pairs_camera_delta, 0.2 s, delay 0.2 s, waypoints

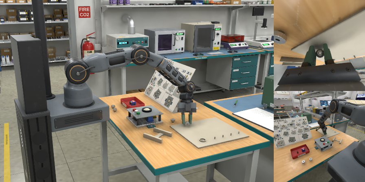R 272 167 1584, 0 100 -6, 100 0 -1, 25. Base. Camera 666, 0 -95 -30

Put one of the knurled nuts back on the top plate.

position x=+0 y=+3 z=+1 grip=+15 | base forward=+0 left=+0 turn_left=+0.0
